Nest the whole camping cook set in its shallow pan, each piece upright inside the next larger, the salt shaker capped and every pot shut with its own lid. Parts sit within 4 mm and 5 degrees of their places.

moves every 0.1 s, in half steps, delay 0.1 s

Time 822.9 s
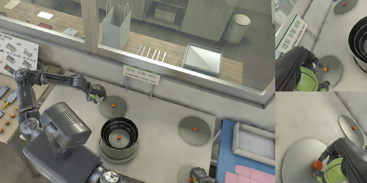C552 R616854368500600501478499598009t515530624i515564625m506543571r490540562l479539556e569773306 L471798461501600500411501455021t515478624i515429625m506456574r490460566l479461559e373755459

R488450504t501508498i501491498m500500497r500500497l500500498
R476434508500498500500t500504499i500495499m500500497r500500497l500500498
R456424519t501506499i501493498m500500497l500501498
R436424529500498500500t500507498i501491497m500500497r500501498
R423428534498496501500t501510497i502490497m500500497l500501499
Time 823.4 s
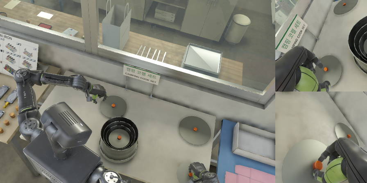C552 R607837372501600501477499597010t515529624i515563625m507543566r491540558l479540553e567765297 L470798460501600500411501455021t515478624i515429625m506456574r490460566l479461559e372755459

R418432538t501512497i502489497r499501499l500501499
R415438541500496500500t501513497i502488497m500501498r499501499l500501499
R412444540l500501499
R409448540501496502500t501513496i502487496m500501499r500501499
R408450541501496502500r500501499
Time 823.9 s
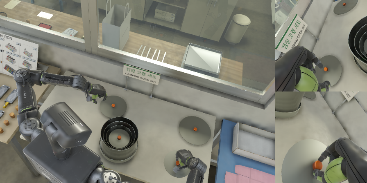C552 R584821383501600501474500596009t515530624i516563625m507544563r490541557l478541551e565761291 L471798461501600500411501455021t515478624i515429625m506456574r490460566l479461559e372755459

R406452542500496500500e507492509
R405456544500496500500e509492521
R405460544500496503500
R403462545500496503500
R403464545500496500500
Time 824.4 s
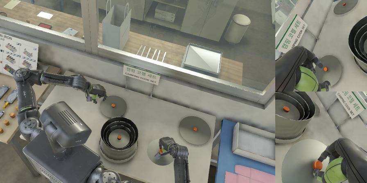C552 R559810395500600500470500595009t515530624i516563625m507545563r490542556l478541551e568760297 L471798461501600500411501455021t515478624i515429625m506456574r490460566l479461559e372755459

R403468545500496500500
R403472545501496502500e519496564
R400476544501496502500
R400480544500496500500
R399486546500496500500
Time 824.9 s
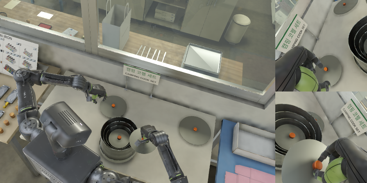C552 R532804407500600500466500594009t515530624i516563625m507545563r490542556l478541551e572760315 L470798461501600500411501455021t515478624i515429625m506456574r490460566l479461559e372755459

R399496546500496500500
R400506544500496500500e498500605
R408526541500496500500
R419544535501496502500
R444562523
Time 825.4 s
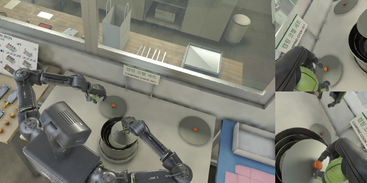C552 R507809419500600500462500592009t515530624i516563625m507545563r490542556l478541551e571763343 L470798461501600500411501455021t515478624i515429625m506456574r490460566l479461559e372755459

R472572509
R490562500502500499500
R498542497
R500520497
Rt502513497r500501499
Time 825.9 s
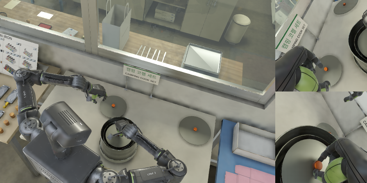C552 R503823420500600501462500592009t515530624i516563625m507545563r490542556l478541551e569771346 L470798461501600500411501455021t515478624i515429625m506456574r490460566l479461559e372755459

hold
hold
R500498497
hold
R502500496
hold
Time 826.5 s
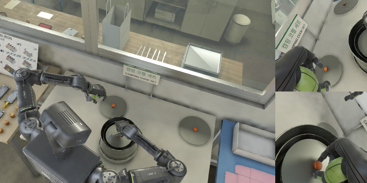C552 R503823420500600501462500592009t516530624i516563625m507545563r490543556l478541551e569771346 L470798461501600500411501455021t515478624i515429625m506456574r490460566l479461559e372755459

hold
hold
R500504497
R501510494
R501514494
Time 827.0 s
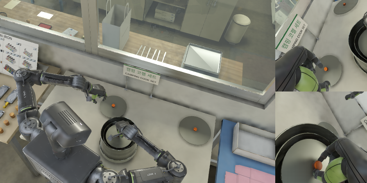C552 R503825420500600500462500592009t516530624i516563625m507545563r490543556l478541551e569772345 L470798461501600500411501455021t515478624i515429625m506456574r490460566l479461559e372755459

R499510498
R499506498
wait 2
R500498497t501507498i501494498
R500496497t500501500i500499500
R500494500t500498500i500502500
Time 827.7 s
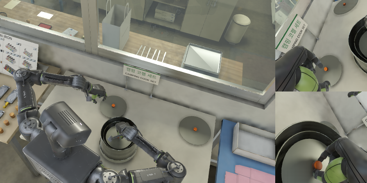C552 R503827420500600501462500592010t516529624i516564625m507545563r490543556l478541551e569773345 L470798461501600500411501455021t515478624i515429625m506456574r490460566l479461559e372755459

R500490500t500496500i500504500
R499482498t500493500i500506500m500499503r500499502l500499502
R499480496m500500506r500497503l500499504
R500486497m500500506r500498506l500499503
Rt499499500i499501500m500500506r500499504l501499505
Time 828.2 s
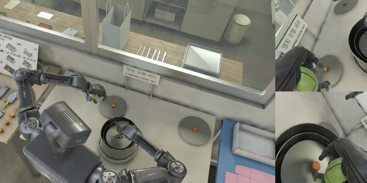C552 R503823420500600501462500592020t516522625i516570625m507544567r490541558l478540554e569771345 L470798461501600500411501455021t515478624i515429625m506456574r490460566l479461559e372755459

R499498498m500499505
Rm500499504r500500502l501499504
Rm500500502r500500502l500500502
Rm500500501r500500502
R499498498r500500502l500500501
Rr500500502
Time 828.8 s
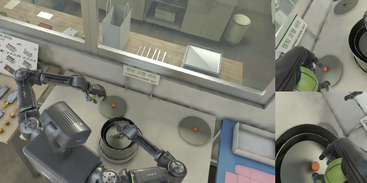C552 R503823420500600501462500592020t515522624i515571625m507543574r490540565l479539560e569771345 L470798461501600500411501455021t515478624i515429625m506456574r490460566l479461559e372755459

R499498498
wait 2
R499484498
R499466498e502478503
R499450498e506470501
R500444497e502466503
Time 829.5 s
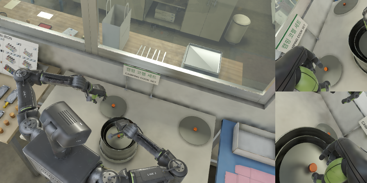C552 R503817420500600501462499592020t515522624i515571625m507543574r490540566l479539560e569768346 L470798461501600500411501455021t515478624i515429625m506456574r490460566l479461559e372755459

R499452498
R499464498
R499480498
hold
hold
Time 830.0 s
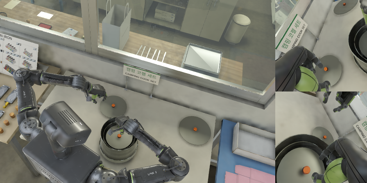C552 R503809420500600501462500592020t515522624i515571625m507543574r490540566l479539560e570763347 L470798461501600500411501455021t515478624i515429625m506456574r490460566l479461559e372755459

B500499501
B502496508
B505488520
B508480535
B511472548
B514466558
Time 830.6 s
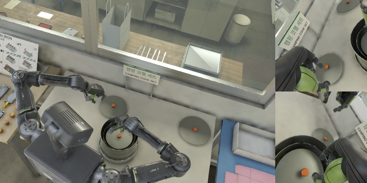C552 R503809423501600501455500589020t515522624i515571625m507543574r490540566l479539560e578763357 L467798461501600500415501448021t515478624i515429625m506456574r490460566l479461559e371755450

B516462565
B517459571
B518458573
B517460571
B516463566
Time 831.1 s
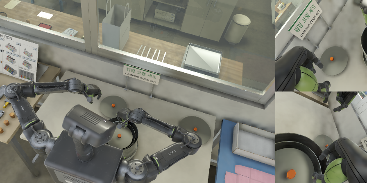C552 R506810434500600501433500575020t515522624i515571625m507543574r490540566l479539560e594763390 L461798461501600500431501428021t515478624i515429625m506456574r490460566l479461559e369755425

B514467558
B512472548
B508479536
R498498497500500500500 B505487523
hold
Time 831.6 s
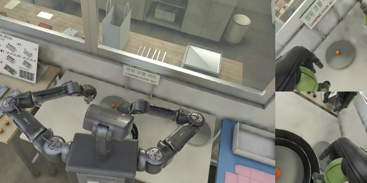C552 R505810442500600501421500561020t515522624i515571625m507543574r490540566l479539560e599763412 L457798461501600500445501416021t515478624i515429625m506456574r490460566l479461559e372755410

hold
hold
hold
hold
hold
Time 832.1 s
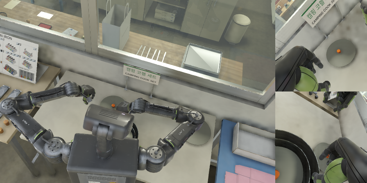C552 R504810442500600501420500560020t515522624i515571625m507543574r490540566l479539560e599763412 L455798461501600500446501416021t515478624i515429625m506456574r490460566l479461559e372755410

R502498499
hold
hold
hold
R495492514t500498500i500502500 L480498498500492500500
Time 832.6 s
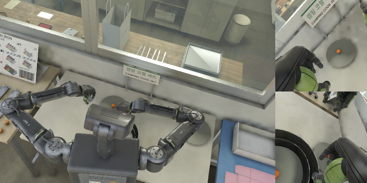C552 R504810442500600500420500561020t515522624i515571625m507543574r490540566l479539560e599763412 L455798461501600500446501416021t515478624i515429625m506456574r490460566l479461559e372755410

R491490535 L456498499500484500500
R483500556i500502500 L432498500500476500500
R476516574 L420498501501470502500
R474528584 L430498501501474502500
R476536587 L452498500500482500500
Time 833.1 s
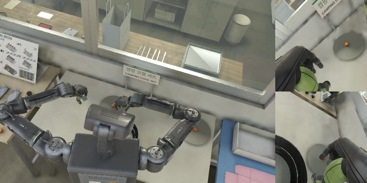C552 R500811456500600500420500560023t515520624i515573625m507543574r490540566l479539560e591765419 L440798461501600501463501407021t515478624i515429625m506456574r490460566l479461559e365756398

R478542586e449518532 L476498498500490500500
R480548582e451518528
R480552579
R479560574
R481566568
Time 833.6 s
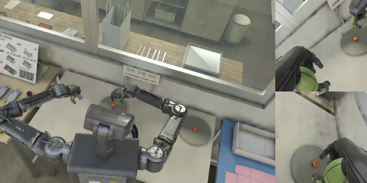C552 R493824480500600500420500560023t515520624i515574625m507543574r490540566l479539560e576772427 L435798461501600501469501405021t515478624i515429625m506456574r490460566l479461559e363756396

R483572559
R487576545
R493576531
R498564514
R501544502
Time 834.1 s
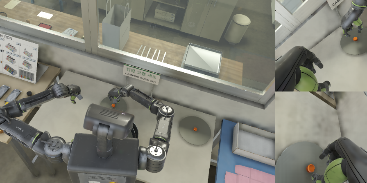C552 R489845493500600500420500561023t515520624i515574625m507543574r490540566l479539560e563783428 L435798461501600501469501405021t515478624i515429625m506456574r490460566l479461559e363756396

R502520499503500500500
R503506498
hold
hold
hold
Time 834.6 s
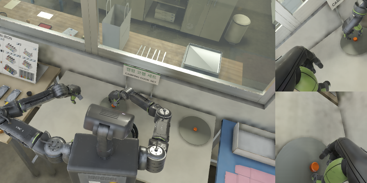C552 R489849493500600501420499560023t515520624i515574625m507543574r490540566l479539560e563785428 L435798461501600501469501405021t515478624i515429625m506456574r490460566l479461559e363756396

hold
R502496499 L503498498
L506498498
hold
R503496498
hold
L502498496
R500504497
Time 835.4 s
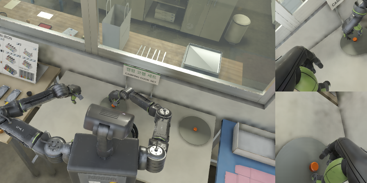C552 R490849493500600501420499561023t515520624i515574625m507543574r490540566l479539560e563784428 L436798461501600501469501405021t515478624i515429625m506456574r490460566l479461559e364756397

R500514497e491504502
R500522497e489510499
R500522497e489512499
R500518497e492510496
Re494504499
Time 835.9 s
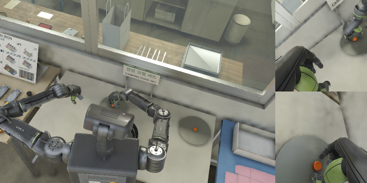C552 R489854493500600501420499561023t515520624i515573625m507543574r490540566l479539560e561786427 L436798461501600501469501405021t515478624i515429625m506456574r490460566l479461559e364756397

hold
R502502496498502501500
hold
R502502496500500500500
Rt501513500i501488500
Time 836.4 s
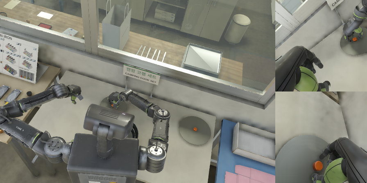C552 R489854493499600501421499561023t514520624i515573625m507543574r490540566l479539560e561786427 L436798461501600501469501405021t515478624i515429625m506456574r490460566l479461559e364756397

hold
Rt500504500i500495500
Rt500507498i500494498r500500499l500500499
Rt501512496i501490496m500500497r500500497l501500497
Rt502515496i502487496
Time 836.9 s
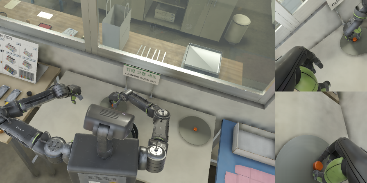C552 R489854493499600501421499561009t515529624i515563625m507543573r490540564l479539559e561786427 L436798461501600501469501405021t515478624i515429625m506456574r490460566l479461559e364756397

R503492498m500500497r500500497
R503474498m500500497r500500497l501500497
R502448499t501513496m500500497
R502424499m500500497r500500497
R502406496m500500497r500501497l500500498
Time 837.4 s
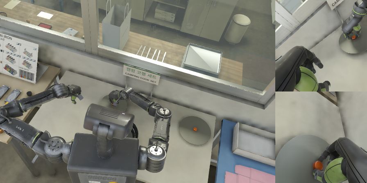C552 R489845493499600501421499561008t515530624i516563625m507543568r491540560l479539555e564782428 L436798461501600501469501405021t515478624i515429625m506456574r490460566l479461559e363756397

R504396495e519444511
R505396486500496500500m500500497r499501498l500501498
R506400472498490501500
R509408453498484501500
R514418433500478500500m500501498r500501499l500501499
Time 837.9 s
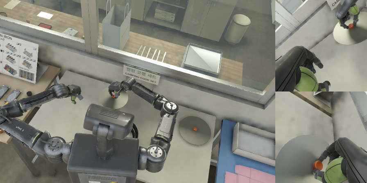C552 R490818488499600501417499555008t515530624i516563625m507543564r490541557l479540552e572769429 L436798461501600501469501405021t515478624i515429625m506456574r490460566l479461559e363756397

R516434419500474500500
R517446411499470498500e544478481
R518458402497468500500i502487496m500501500r500501499l500501499e544482478
R518468400498466501500e546490474
R520480398498464501500e545496473
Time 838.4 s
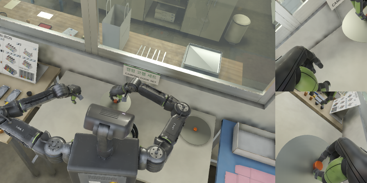C552 R495805463499600501405499530009t515530624i516563625m507545563r490542556l478542551e585763423 L436798461501600501469501405021t515478624i515429625m506456574r490460566l479461559e363756397

R520486396498464501500
R519494394497464500500
R519500394499464498500
R520510396500466500500
R520518398498466501500 L502498499
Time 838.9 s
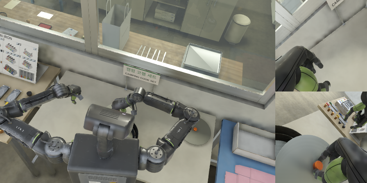C552 R500804436500600502400500498009t515530624i516563625m507545563r490542556l478542551e595765415 L436798461501600501469501405021t515478624i515429625m506456574r490460566l479461559e364756397

R517530408497468500500
R514542426497474500500e517520482
R508546451498484501500e512518486
R503542478
R502528493500498500500
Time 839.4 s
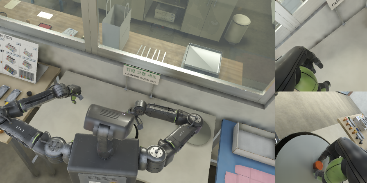C552 R503815419499600501402499479009t515530624i516563625m507545563r490542556l478542551e599770411 L436798461501600501469501405021t515478624i515429625m506456574r490460566l479461559e364756397

R502510499
R502500499
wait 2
R500506497
R500516497
R500518497
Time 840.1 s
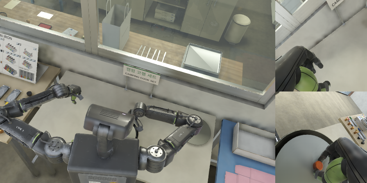C552 R503818419499600501402499478009t515530624i516563625m507545563r490542556l478542551e599772410 L436798461501600501469501405021t515478624i515429625m506456574r490460566l479461559e364756397

R500512497
R502506499
R502500499
hold
hold
